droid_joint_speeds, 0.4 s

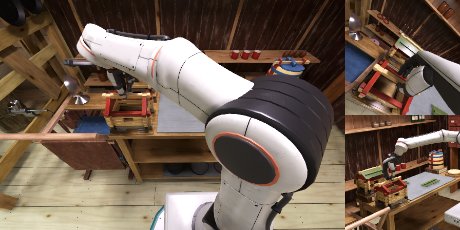R joints -45 6 93 -49 66 38, 543 369 220, 1 0 -100, 100 1 1, 27, tips 21 42 177, 34 91 178, 9 91 178, -14 57 93, -30 56 84. Torso joints 369. Base. Camera 20 157 634, 67 -1 -74, -1 -100 0

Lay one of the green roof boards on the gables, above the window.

[0.00, -0.01, -0.10, 0.00, 0.11, -0.10, 0.80, 0.000, 0.000, 0.000, 0.000, 0.000, 0.000, 0.000, 0.000, 0.000, 0.000, 0.000, 0.000, 0.000, 0.000, 0.000, 0.000, 0.000, 0.000, 0.000]
